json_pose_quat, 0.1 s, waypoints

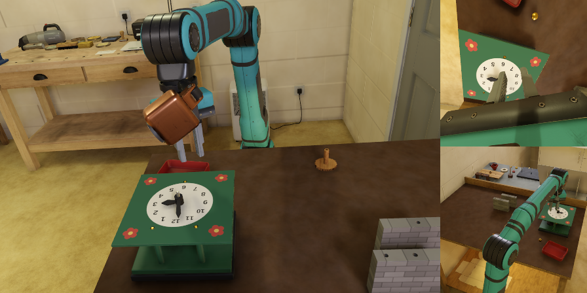R 771 -43 1093, 6 3 -100, -58 81 -1, 27. Base. Camera 1335 164 1453, -83 -21 -51, -19 98 -10
{"arm": {"position": [0.771, -0.043, 1.093], "rotation": [0.031, -0.307, 0.951, 0.004], "gripper": 0.027}, "base": [0.000, 0.000, 0.000]}

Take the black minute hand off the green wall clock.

{"arm": {"position": [0.841, -0.056, 1.071], "rotation": [-0.001, -0.070, 0.998, -0.001]}, "base": [0.000, -0.001, -0.001]}
